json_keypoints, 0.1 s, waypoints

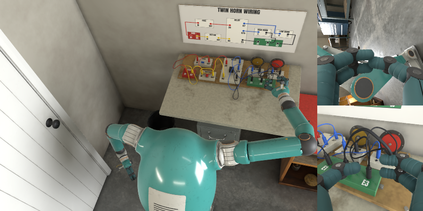R 641 -402 949, 91 36 -21, 38 -92 7, 27, tips 0 -23 130, 12 21 130, -12 21 130. L 24 370 455, -68 -63 -38, 24 29 -92, 0, tips 0 6 129, 12 -3 130, -12 -3 130. Base. Camera -509 -291 2340, 50 29 -82, 29 -94 -16
{"right": {"points": [532.3, -445.4, 973.9, 632.6, -380.6, 947.4, 650.4, -423.9, 950.7], "thumb": [0.0, -22.7, 130.0], "index": [11.5, 21.2, 130.3], "middle": [-11.5, 21.4, 130.3]}, "left": {"points": [105.3, 445.0, 500.5, 26.1, 372.6, 445.9, 21.2, 366.8, 464.4], "thumb": [0.0, 6.1, 128.7], "index": [11.5, -2.7, 129.9], "middle": [-11.5, -2.6, 130.0]}, "base": [0.0, 0.0, 0.000]}

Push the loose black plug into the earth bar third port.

{"right": {"points": [508.1, -456.6, 1016.6, 609.9, -400.8, 978.2, 625.1, -444.9, 983.1], "thumb": [0.0, -22.6, 130.0], "index": [11.5, 21.1, 130.4], "middle": [-11.5, 22.3, 131.0]}, "left": {"points": [105.5, 445.4, 500.6, 26.3, 373.0, 446.0, 21.4, 367.1, 464.5], "index": [11.5, -2.3, 130.2], "middle": [-11.5, -2.4, 130.0]}, "base": [0.2, 0.4, 0.000]}
